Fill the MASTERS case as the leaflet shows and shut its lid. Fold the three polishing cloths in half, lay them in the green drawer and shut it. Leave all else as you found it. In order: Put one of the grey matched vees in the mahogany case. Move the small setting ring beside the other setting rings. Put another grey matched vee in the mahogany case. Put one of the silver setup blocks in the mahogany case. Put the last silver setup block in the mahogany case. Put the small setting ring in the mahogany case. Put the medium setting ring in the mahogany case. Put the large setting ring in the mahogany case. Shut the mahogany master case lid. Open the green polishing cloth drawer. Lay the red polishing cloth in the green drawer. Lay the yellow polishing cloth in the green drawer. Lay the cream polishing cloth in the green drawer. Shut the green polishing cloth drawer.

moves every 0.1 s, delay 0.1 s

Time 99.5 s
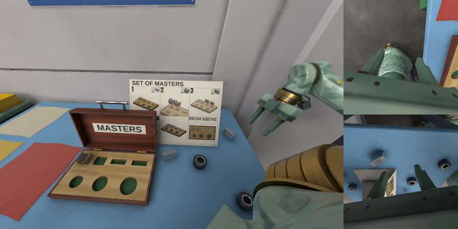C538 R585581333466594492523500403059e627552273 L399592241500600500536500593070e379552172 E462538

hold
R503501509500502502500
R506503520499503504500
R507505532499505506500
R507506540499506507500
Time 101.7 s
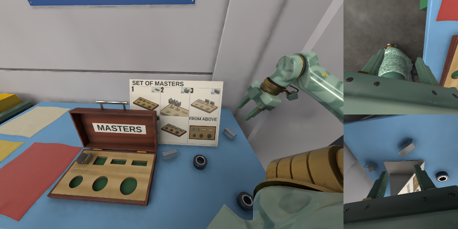C538 R576575353474594522501523403059e624553286 L399591240500600500536500593070e379552172 E462538

R493498525499501501500
R497499526499501501500
R499499527499501501500
R499499527499501501500
R499499527
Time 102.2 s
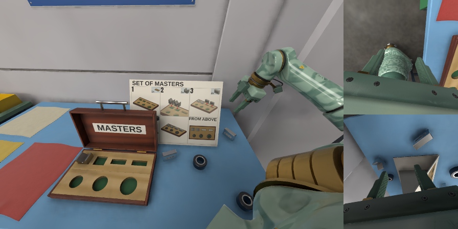C538 R573575366473594520498521402059e621550296 L399592241500600500536500593070e379553172 E462538

R499499526500501501500
R498499526499501501500
R497500526499501501500
R494499526499501501500
R490500524499501501500
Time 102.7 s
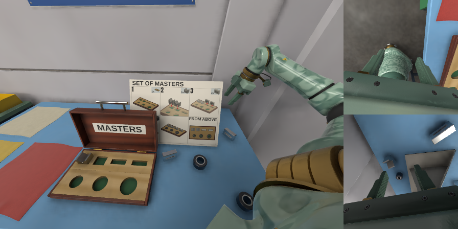C538 R571575382471594518496518402059e613544309 L399592241500600500536500593070e379553172 E462538

R484502519498501505500
R480505515497501508500
R478508512497501510500
R478512510497500510500
R479515509497500510500
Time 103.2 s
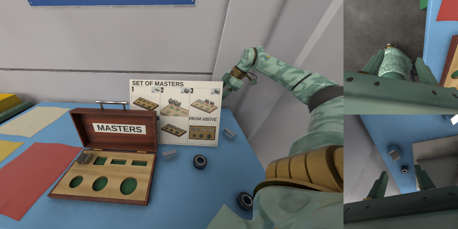C538 R562577391462591514493513401059e608541316 L399592241500600500536500593070e379553172 E462538

R480516509498501509500
R480515509498501509500
R479515508497500509500
R478515507497500509500
R478514505498500509497
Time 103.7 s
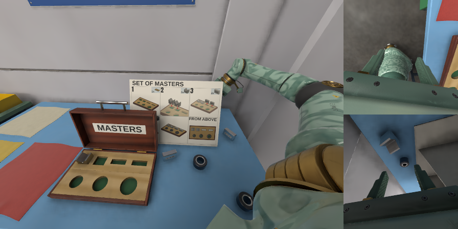C538 R549586397445583509491505400059e601540323 L399592241500600500536500593070e379553172 E462538

R477513501498500509500
R477511498498500508500
R482509497498500506500
R488505497499500504500
R494502498
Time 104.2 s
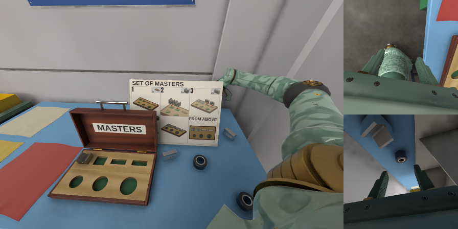C538 R539592397435576506491500400056e598542325 L399592241500600500536500593070e379553172 E462538

R498500499500500501500
hold
hold
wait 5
R501499499
hold
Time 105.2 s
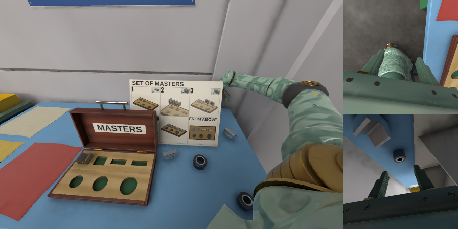C538 R537593397433574506491500400056e598542326 L399592241500600500536500593070e379553172 E462538

hold
hold
R497503500
R493508501
R490513502e493499505
R489515502
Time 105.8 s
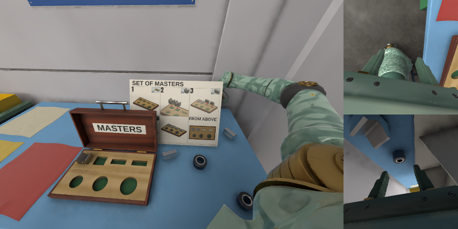C538 R535595397433574505491499400056e597542326 L399592241500600500536500593070e379553172 E462538

R487515502501500500500
R488516501
R490513501
R493509501
hold
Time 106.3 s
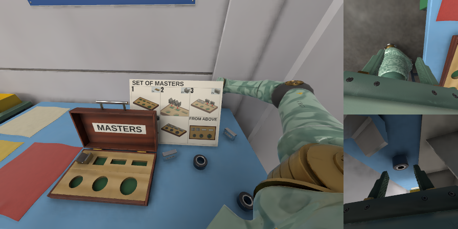C538 R529603398433574506491500400056e592543329 L399591240500600500536500593070e379552172 E462538

hold
hold
R499500500
R498502500
R497503500
R498504499
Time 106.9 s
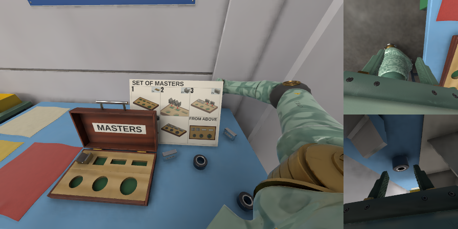C538 R528604398433574506491500400056e591544330 L399591240500600500536500593070e379553172 E462538

R498504499
R497503500
R497503500
R497503500
R497503500
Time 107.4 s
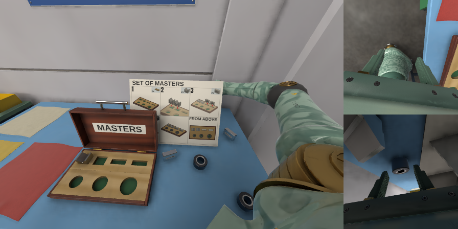C538 R526606398433574506491500400056e590545331 L399591240500600500536500593070e379553172 E462538

R497504500
R498503500
hold
hold
R500499499500500500490
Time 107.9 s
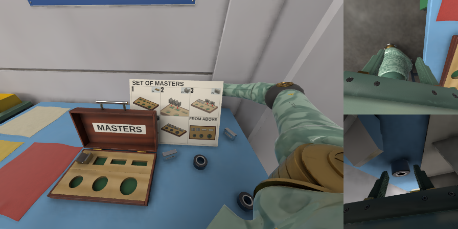C538 R525608398433574506491500400056e589545331 L399591240500600500536500593070e379553172 E462538

hold
hold
hold
R501500500500500500481
hold
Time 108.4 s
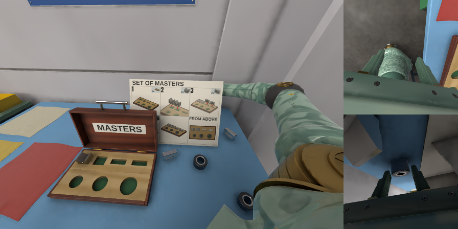C538 R525608398433574506492500400039e589545331 L399591240500600500536500593070e379553172 E462538

R501500499500500500490
R500500499500500500490
R500500499500500500490
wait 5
R504493499
R509485498
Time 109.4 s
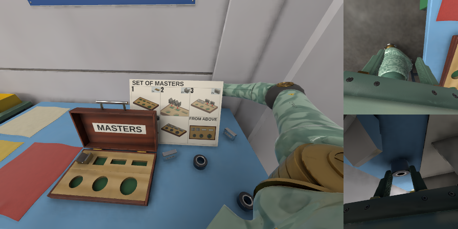C538 R525608398433574506492500400039e589545331 L399591240500600500536500593070e379553172 E462538

R513476499500500500500
R517472498
R520472498
R523473499500500499500
R525476499500500496500
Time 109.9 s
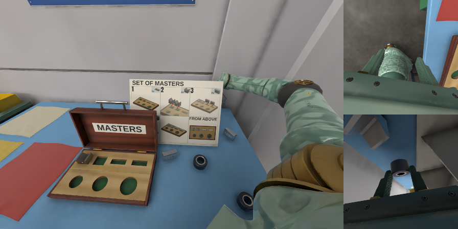C538 R534595397434575506491500400039e595542327 L399591240500600500536500593070e379552172 E462538

R526479500502500493500
R529480499503500492500
R529481497503500491500
R528481493503500490500
R527480490503499489500
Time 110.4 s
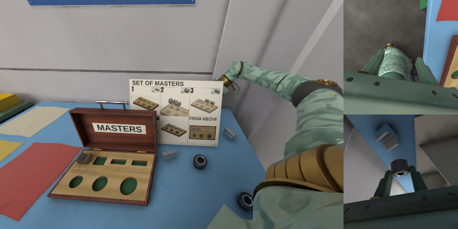C538 R551584395447584510491506401039e603540321 L399591240500600500536500593070e379553172 E462538

R527480488504499489500
R527481487504500488500
R527483486504500488500
R527485485504499488500
R526490481503499491500
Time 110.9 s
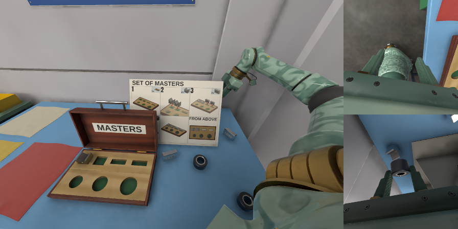C538 R564575389464592515493514401039e609541315 L399591240500600500536500593070e379552172 E462538

R522496476501500495500
R515499471e515514479 Le500500499
R509500468499499500500e514516477
R504501466
R502501465499499501500
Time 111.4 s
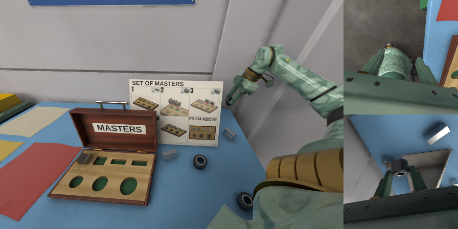C538 R573575375470594517495516401039e616547304 L399592240500600500536500593070e379553172 E462538

R500501465
R499501465499500501500
R498502465e508514476
R498502465498499502500e507514476
R497503465498499504500e505515476
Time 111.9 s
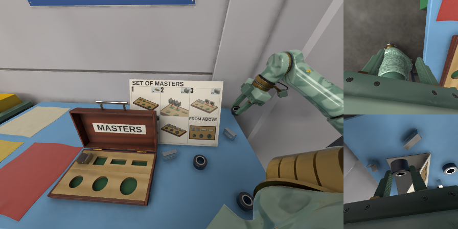C538 R573576355468593515495515401039e623555289 L399592240500600500536500593070e379553172 E462538

R496504465497500506500
R494507466497500509500
R493511468496500511500
R492515470496500512500
R492517471496499512500e495527469
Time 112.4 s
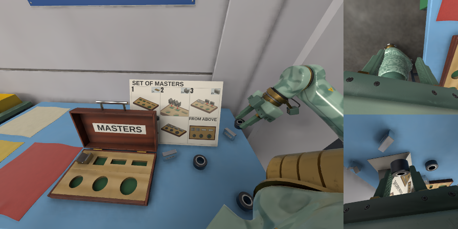C538 R570582337453587511492508401039e624566273 L399592241500600500536500593070e379553172 E462538

R493518473497499512500e492528468
R493521475497500512500e490524468
R495523479496500511500e490521469
R496526482496500510500e494508471
R497528487498500506500e506481472
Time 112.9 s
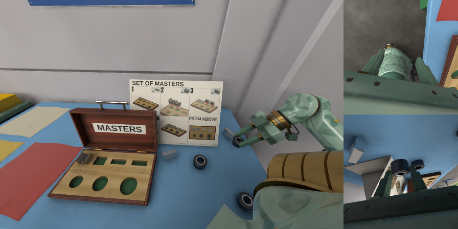C538 R567593326436577506492501400039e619577259 L399592240500600500536500593070e379553172 E462538

R499529490e512467476
R501524494500501501500e508475487
R501516497e503488496
R501508499
hold
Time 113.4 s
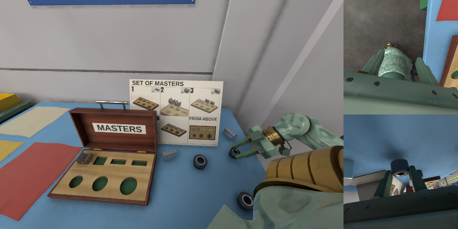C538 R566605322433574505491499400039e622568249 L399591240500600500536500593070e379553172 E462538

hold
hold
R500500500
R500502500e502495500
R500503500e503492501
R500502499e503492500
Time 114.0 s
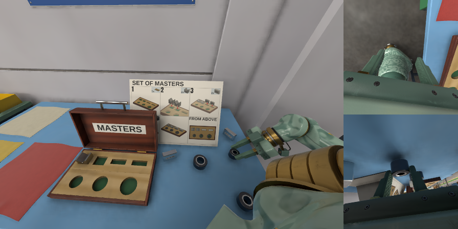C538 R566607322434575505491499400039e623567249 L399592240500600500536500593070e379553172 E462538

R500502499e502493501
R500502500e502494501
R500502500e502493503
R501503499e502492503
R500503499e502493501
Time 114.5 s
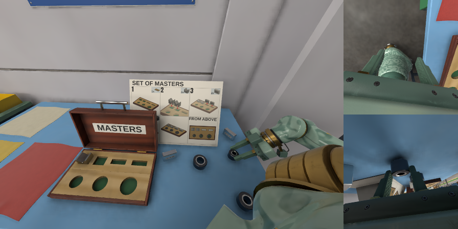C538 R566609322434575505492499400039e624562250 L399592240500600500536500593070e379553172 E462538

R500502500e502494500
R501502500e502493502
R500499500e500500501
R501499500
hold
